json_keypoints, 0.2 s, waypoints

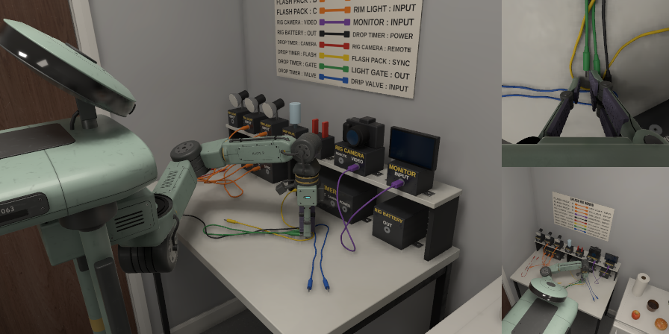R 672 -30 26, 0 0 -100, 66 75 0, 17. Base. Camera 4 -787 630, 50 78 -37, 83 -56 -6
{"arm": {"points": [672.3, -29.4, 146.4, 660.1, -43.8, 26.5, 684.5, -16.0, 26.4]}, "base": [0.0, 0.0, 0.000]}

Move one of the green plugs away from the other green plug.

{"arm": {"points": [663.7, -20.9, 143.4, 651.1, -35.3, 23.5, 675.5, -7.5, 23.3]}, "base": [0.0, 0.1, 0.000]}
